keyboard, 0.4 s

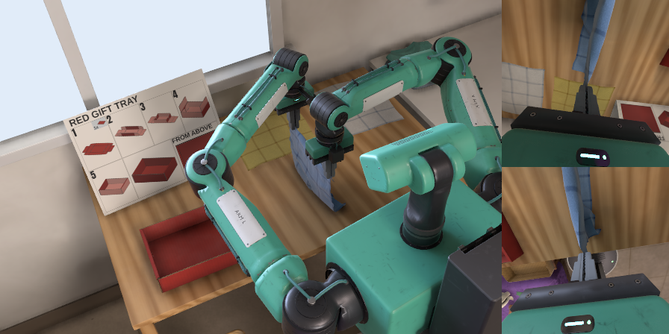R 99 1102 1010, 0 100 -1, 92 0 40, 2. L 18 1104 1204, 0 100 0, -91 0 -41, 2. Base. Camera 2040, -7 72 69, 100 9 0

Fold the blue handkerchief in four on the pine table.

R> a27 f30 s12 x2 L> a27 f30 s12 x2
